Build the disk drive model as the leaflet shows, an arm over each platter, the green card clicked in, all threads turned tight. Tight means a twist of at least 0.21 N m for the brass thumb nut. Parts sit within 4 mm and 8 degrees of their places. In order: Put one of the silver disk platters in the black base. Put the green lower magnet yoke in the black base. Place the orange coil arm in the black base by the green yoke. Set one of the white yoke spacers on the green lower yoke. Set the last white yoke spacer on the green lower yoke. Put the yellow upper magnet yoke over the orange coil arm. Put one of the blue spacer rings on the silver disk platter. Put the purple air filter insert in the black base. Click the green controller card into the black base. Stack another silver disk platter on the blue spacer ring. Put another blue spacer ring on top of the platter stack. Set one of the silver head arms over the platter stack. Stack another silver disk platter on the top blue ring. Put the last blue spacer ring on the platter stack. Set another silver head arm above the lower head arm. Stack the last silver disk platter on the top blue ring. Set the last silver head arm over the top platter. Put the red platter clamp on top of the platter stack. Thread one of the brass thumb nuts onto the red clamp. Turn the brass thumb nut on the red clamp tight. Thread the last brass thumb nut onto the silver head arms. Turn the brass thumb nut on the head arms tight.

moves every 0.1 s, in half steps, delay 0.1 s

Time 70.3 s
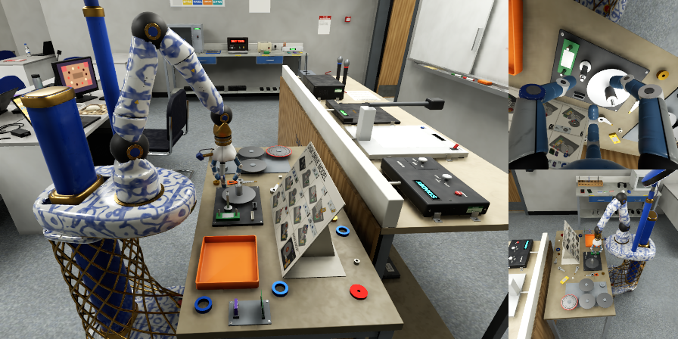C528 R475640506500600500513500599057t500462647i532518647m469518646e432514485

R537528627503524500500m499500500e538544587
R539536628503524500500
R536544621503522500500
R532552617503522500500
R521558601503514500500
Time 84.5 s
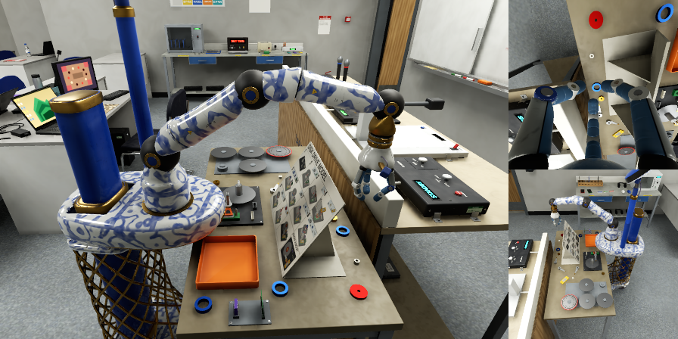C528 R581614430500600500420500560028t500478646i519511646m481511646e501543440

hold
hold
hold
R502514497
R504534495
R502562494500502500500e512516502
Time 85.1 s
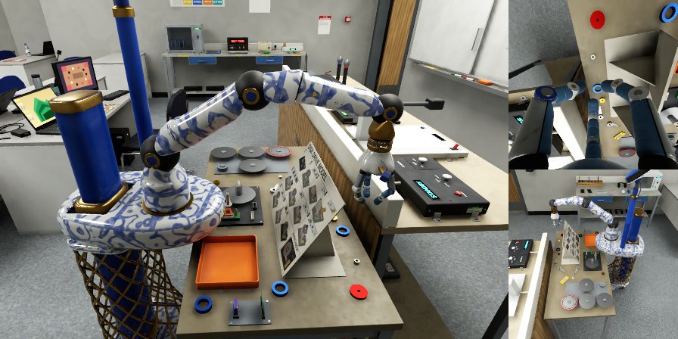C528 R582618429500600500420500560028t500478646i519511646m481511646e501544440

R501584496e513520503
R501596498e516526500
R500602500e518530497
R500600500e520534498
R500598500
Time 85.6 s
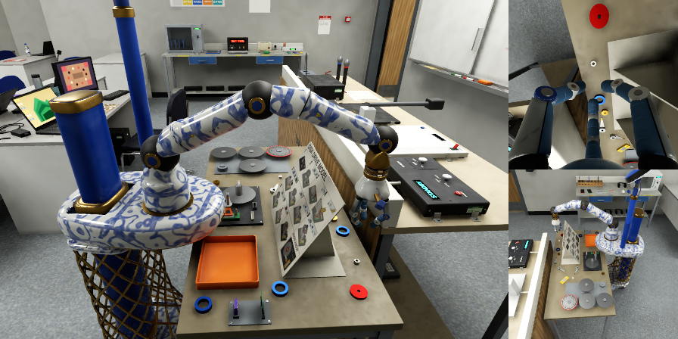C528 R582642429500600500420500560028t500478646i519511646m481511646e506552439

R500594500
R500586500
R500562500
R500538500
R500518500
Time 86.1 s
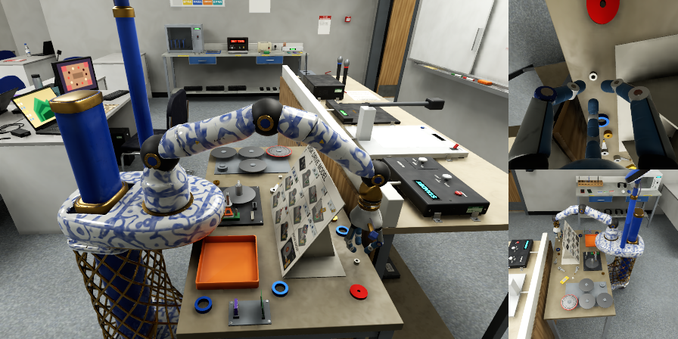C528 R582661429500600500420500560028t500478646i519511646m481511646e510561439

hold
hold
hold
hold
R500510497
R498524496
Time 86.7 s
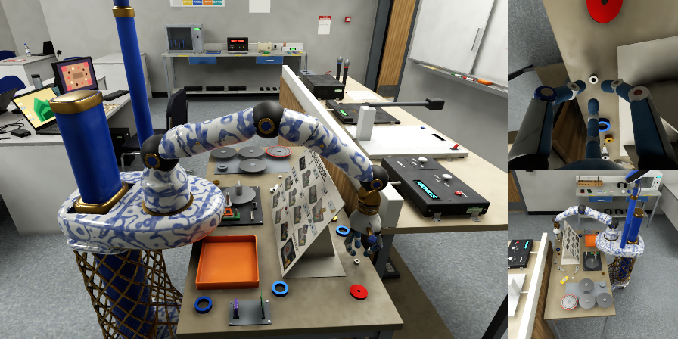C528 R582662429500600500420500560028t500478646i519511646m481511646e510562438

R500538497
R498546499
R500540500
R500528500
R500512500
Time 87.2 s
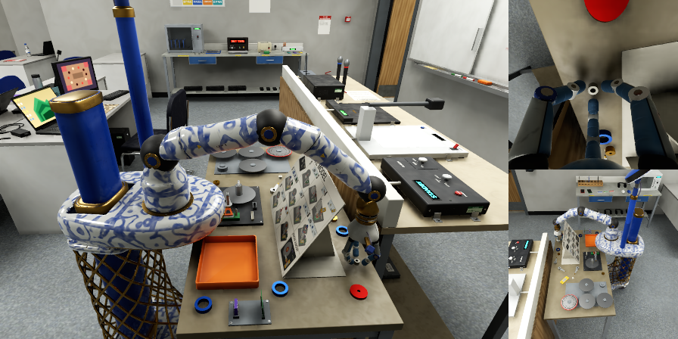C528 R582672428500600500420500560028t500478646i519511646m481511646e512568438

hold
hold
R500502500t500503500i499499500m501499500
R500500500t500505500i497498500m503498500
hold
Rt500505500i497498500m503498500
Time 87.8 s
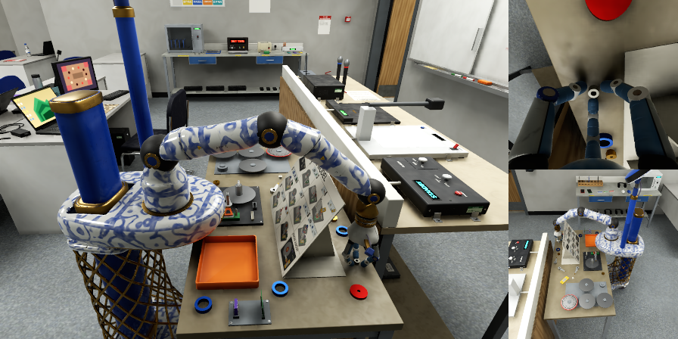C528 R582672428500600500420500560021t500483646i517509646m484509646e512568438

Rt500505500i497498500m503498500
Rt500505500i497498500m503498500
Rt500505500i496498500m503498500
Rt500505500m504498500
Rt500501499i498499499m502499499
R500498500t500504497i494497497m506497497
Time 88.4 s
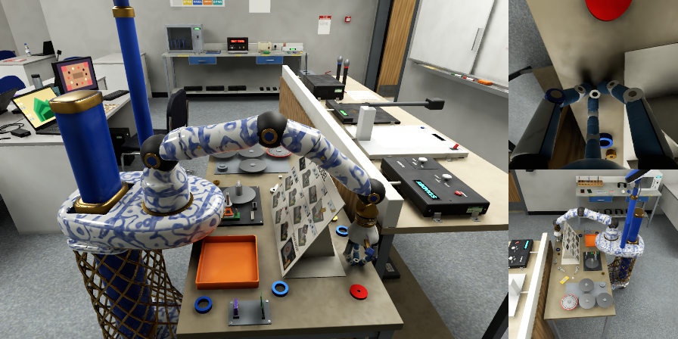C528 R582672428500600500420501560013t500488647i514508647m486508647e512568438

R500480500t500507495i490494494m510494494
R500452500t500508496i490494494m510494494
R498416499
R498390499502500501500
R500372500e474438507
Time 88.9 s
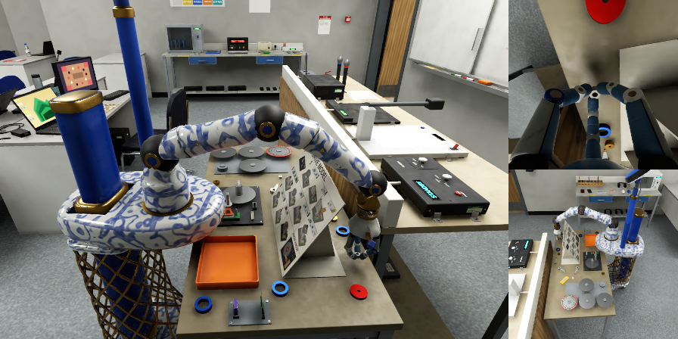C528 R582660428501600500420501560011t500489646i513507646m487507646e509558438

R500368500e473442512
R500366500
R500366500
R500364500
R497368500
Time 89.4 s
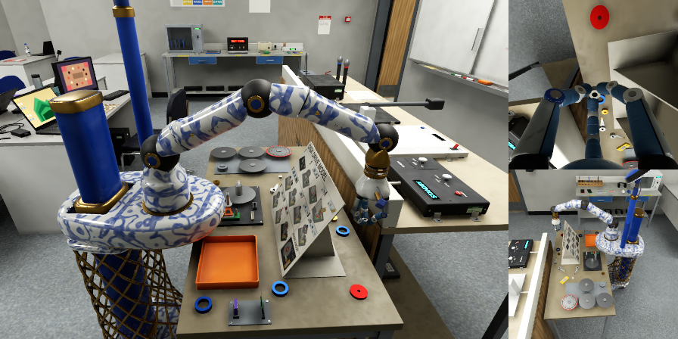C528 R582622428501600500420500560011t500489646i513507645m487507646e502545440

R498380499
R500398500
R500430500
R500456500
R500478500
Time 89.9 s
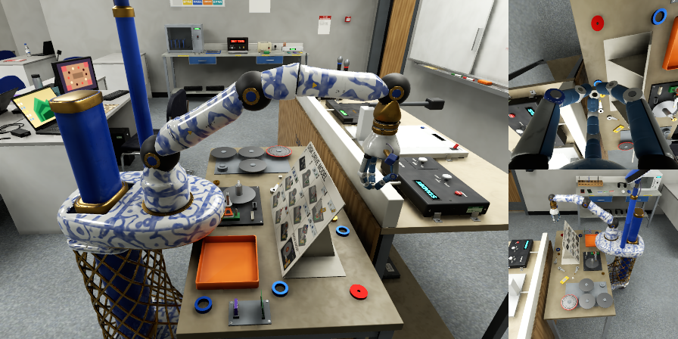C528 R582599428500600500420500560011t500489646i513507645m487507646e501544440

hold
hold
hold
B499501500
B494506500
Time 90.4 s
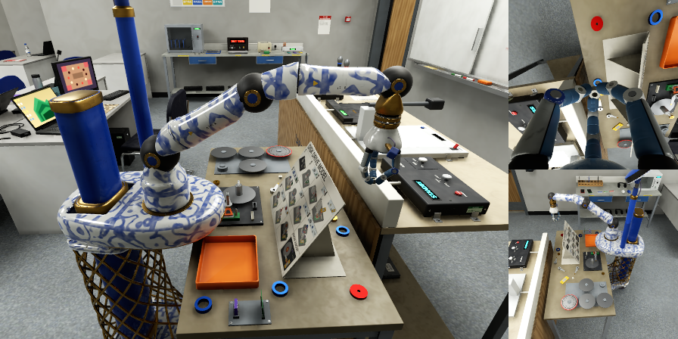C528 R582599429500600500420500560011t500489646i513507645m487507646e502544440

Ri491496496m510495495 B487513500
B479520500
B474525500
B470529500
B468531500
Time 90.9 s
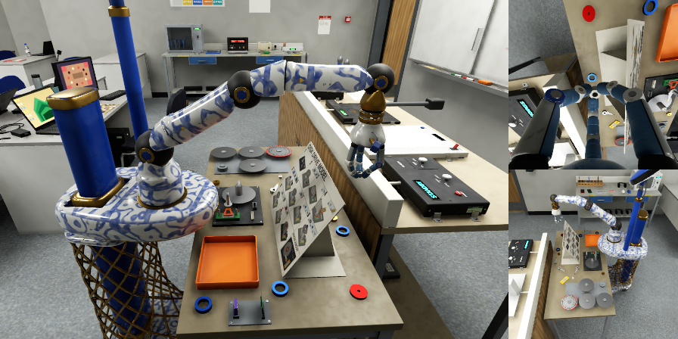C528 R573599440500600500420500560011t500489646i513507646m487507646e493544452

B468531500
B471528500
B473525500
B478521500
B484516500
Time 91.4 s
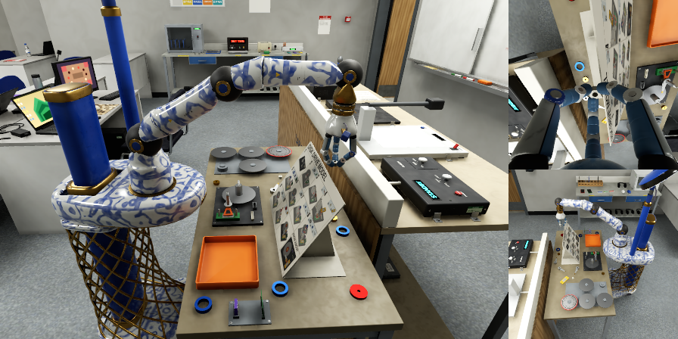C528 R559598458500600500420500560011t500489646i513507646m487507646e480544468

B492508500
B496506500
B497512500
B495522500
B493531500
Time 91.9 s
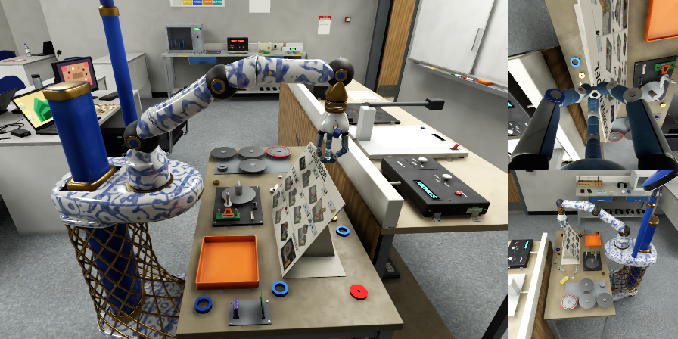C528 R558599463500600500420500560011t500489646i513507646m487507646e478544475

B491537500
B490540499
B490540500
B491537500
B493529500
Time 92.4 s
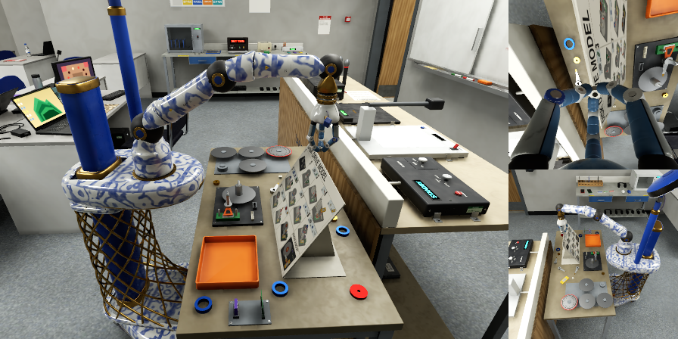C528 R556599484500600500420500560011t500489646i513507646m487507646e476544495

B495520499
B497510500
hold
hold
hold
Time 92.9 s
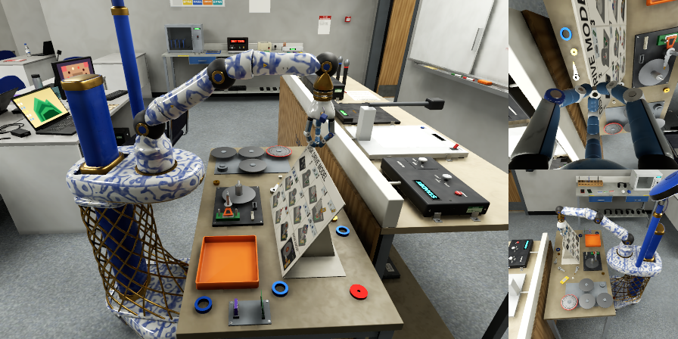C528 R555599489500600500420500560011t500489646i513507646m487507646e475544501

hold
R485502496
R469510491
R440522485498502499500
R416534484500506500500
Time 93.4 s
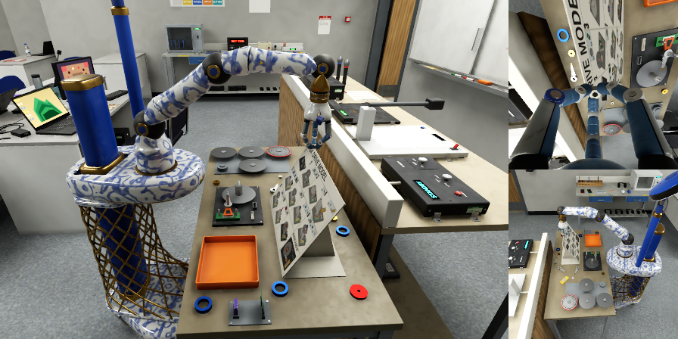C528 R549601487500600500421500561011t500489646i513507646m487507646e469536500

R396548486500518500500
R391558489500528500500
R393564494500534500500
R393568496500536503500
R393572496500538503500
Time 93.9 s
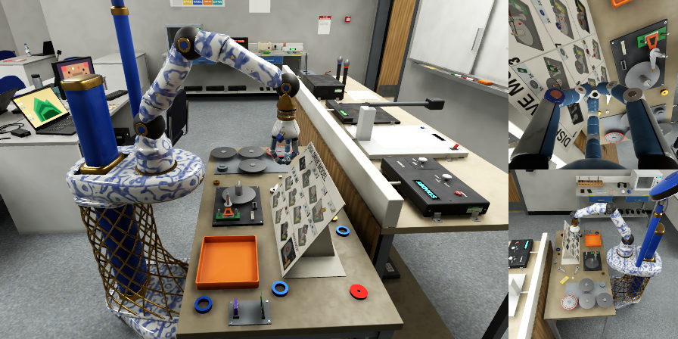C528 R522617484501600500438501578011t500489646i513507646m487507646e449520502

R397572497502536501500
R397572497502536501500
R396572499500536503500
R396572499500536503500t500506497i490495495
R397572497500536500500
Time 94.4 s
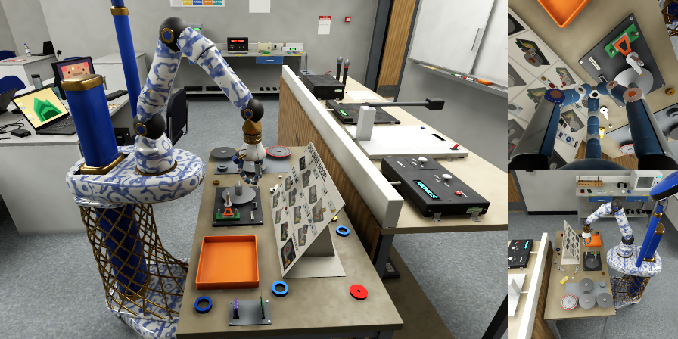C528 R495636483500600500467500594011t500489646i513507646m487507646e441515503

R400572497500536500500
R400572497500536503500
R410566497500530503500
R428554497500520500500
R454540497
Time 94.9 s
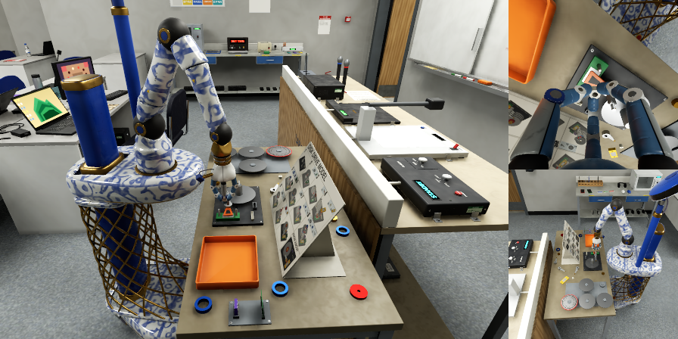C528 R471653482500600500494500600011t500489646i513507646m487507646e442516498

R476528498
R490514500
hold
R500500500
hold
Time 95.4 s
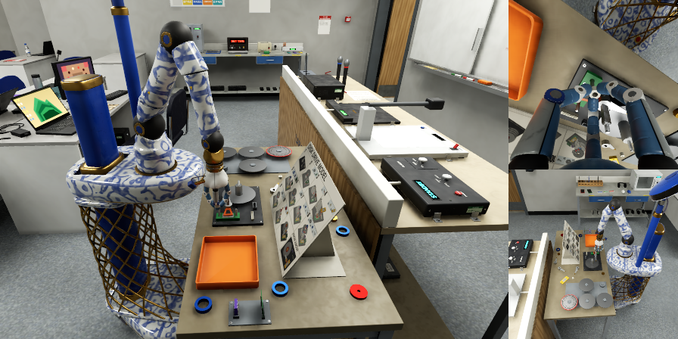C528 R468657482500600500495500600011t500489646i513507646m487507646e444518496

R501500498
R504502495
R508506493
R507508495
R501508498
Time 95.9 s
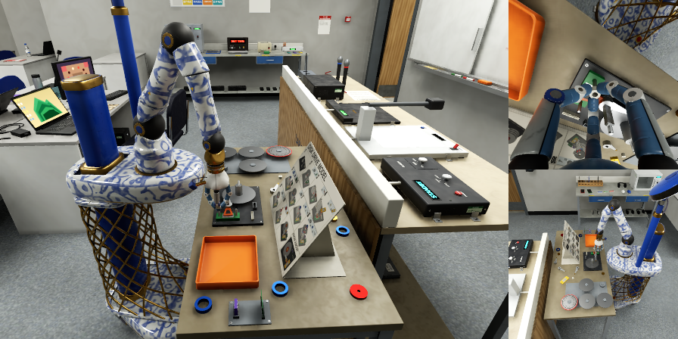C528 R469659481500600500495500600011t500489646i513507646m487507646e445519495

R500510500
R500510500
hold
hold
R500500500
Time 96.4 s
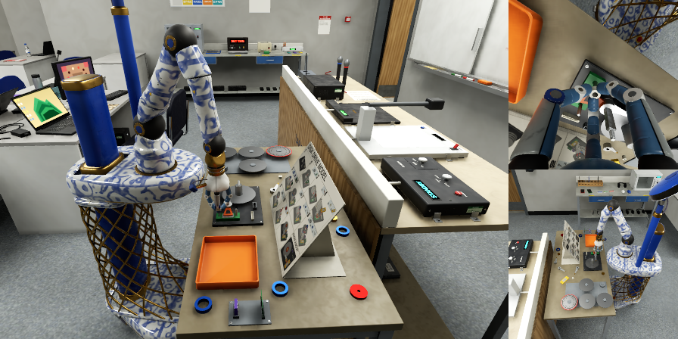C528 R469660481500600500495500600011t500489646i513507646m487507646e447520494

hold
R500502500
R500510500
R500516500
R500518500
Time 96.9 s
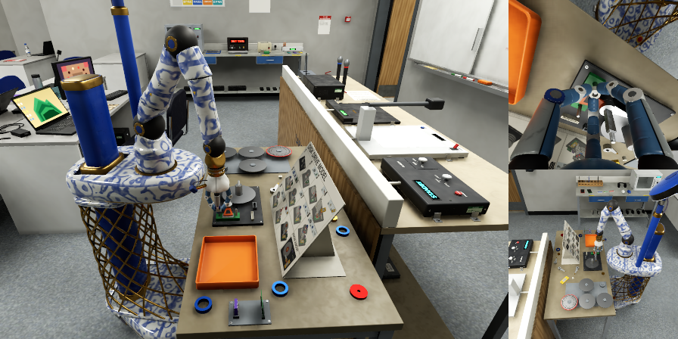C528 R469662481500600500495500600011t500489646i513507646m487507646e449521493

R500516500
R500510500
hold
hold
Rt500504498i492497496m508495496
